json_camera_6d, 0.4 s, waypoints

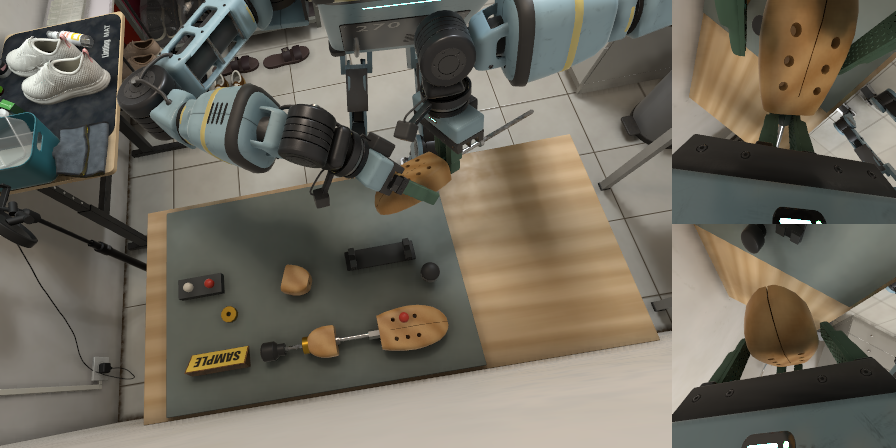R 127 -68 660, 80 25 54, -39 -47 79, 96. L 191 -106 669, 25 57 78, -45 -65 62, 15. Base. Camera 787, -10 -35 -93
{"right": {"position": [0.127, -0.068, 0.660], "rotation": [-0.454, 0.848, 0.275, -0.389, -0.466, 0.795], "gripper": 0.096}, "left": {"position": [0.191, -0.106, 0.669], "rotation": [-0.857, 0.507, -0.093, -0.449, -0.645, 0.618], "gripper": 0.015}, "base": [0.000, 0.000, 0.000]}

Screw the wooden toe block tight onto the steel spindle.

{"right": {"position": [0.125, -0.068, 0.659], "rotation": [-0.042, 0.870, 0.490, -0.393, -0.466, 0.793], "gripper": 0.096}, "left": {"position": [0.191, -0.107, 0.668], "rotation": [-0.857, 0.507, -0.096, -0.450, -0.644, 0.619], "gripper": 0.000}, "base": [0.000, 0.000, 0.000]}
